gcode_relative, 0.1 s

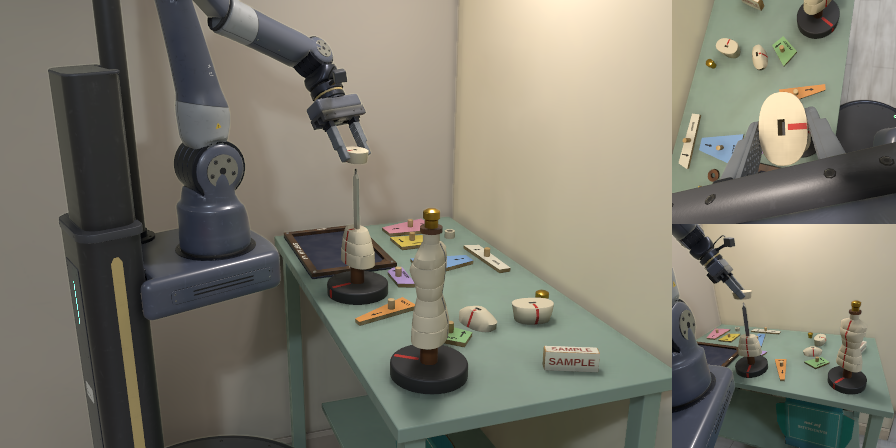R 327 -121 310, 7 -57 -82, -99 -12 0, 46. Base. Camera -508 -1314 638, 52 79 -31, 83 -56 -2

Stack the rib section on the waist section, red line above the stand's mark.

G91 G1 X0.0 Y0.4 Z-6.2 A0.0 B0.0 C0.0 S41.4
